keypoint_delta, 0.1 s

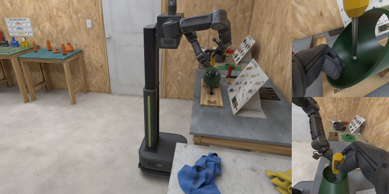R 526 454 1666, -43 84 32, 59 0 81, 12, tips 11 23 104, 12 58 105, 5 38 52, -9 36 47, -19 36 42. L 537 652 1704, -11 86 -50, -97 3 26, 0, tips 17 -37 68, 16 -32 100, 5 -36 63, -9 -34 55, -19 -32 50. Base. Camera 1595, -1 43 90, 100 3 0

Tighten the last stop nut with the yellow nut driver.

R496501495513500521501500499t509540478i509461478m500500500r500500500l500500500 L500502500t500500500i499496502m500500500r500500500l500500500 B500500500
